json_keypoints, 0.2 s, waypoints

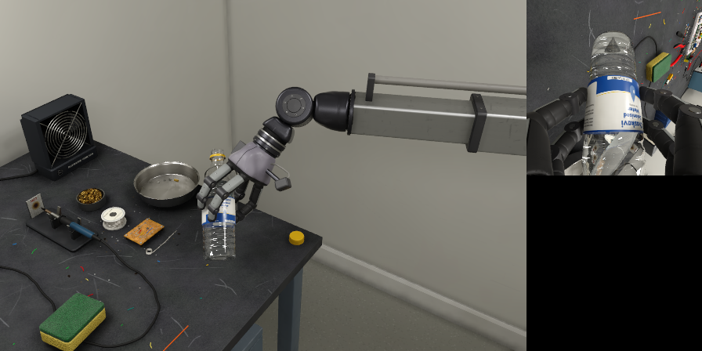R 302 962 112, -25 66 -71, -47 56 68, 51, tips 19 -34 146, 18 32 146, -18 28 145, -18 -30 146. Camera -490 1025 745, 81 -15 -57, -19 -98 0
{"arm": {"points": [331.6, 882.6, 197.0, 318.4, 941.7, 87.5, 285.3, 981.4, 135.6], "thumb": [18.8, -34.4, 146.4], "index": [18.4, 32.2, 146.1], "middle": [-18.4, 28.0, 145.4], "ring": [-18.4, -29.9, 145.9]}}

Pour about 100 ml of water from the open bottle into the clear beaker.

{"arm": {"points": [348.2, 886.2, 192.0, 323.9, 941.1, 84.4, 304.7, 977.9, 122.1], "thumb": [18.5, -19.6, 143.3], "index": [18.4, 11.7, 141.2], "middle": [-18.4, 9.4, 140.5], "ring": [-18.4, -9.8, 140.1]}}
